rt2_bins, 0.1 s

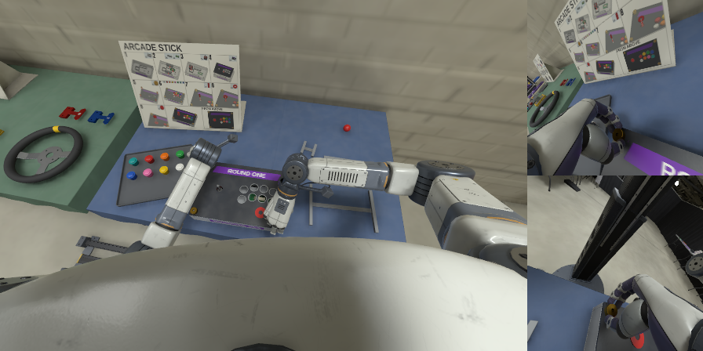R 275 -68 78, 0 0 -100, -88 47 0, 17, tips 15 30 124, 24 62 126, 6 63 126, -10 40 64, -21 39 57. L 530 193 77, 0 0 -100, -82 -57 0, 17, tips 15 -31 124, 24 -62 125, 6 -63 125, -10 -40 63, -21 -39 57. Base. Head -3 62. Camera 114 -2 727, 47 -2 -88, -5 -100 0

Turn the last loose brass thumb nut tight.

0 128 128 128 128 128 105 250 128 128 128 128 128 128 128 128 128 128 128 128 128 128 128 128 128 128 128 128 103 249 128 128 128 128 128 128 128 128 128 128 128 128 128 128 128 128 128 128 128 128
